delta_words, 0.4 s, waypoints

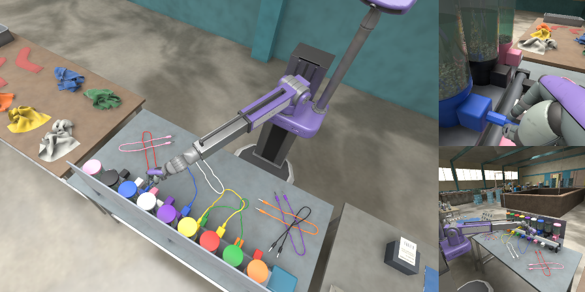R -287 1156 524, -28 84 -46, -86 -1 51, 0, tips 13 44 122, 16 60 122, 7 36 76, -8 28 65, -16 31 57. Base. Camera 1309, 5 83 56, 100 -6 0

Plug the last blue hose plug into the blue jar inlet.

R left 6 up 2 near 12 ccw 1t506531483i505472488m501499497r500500499l501500500 B500500500
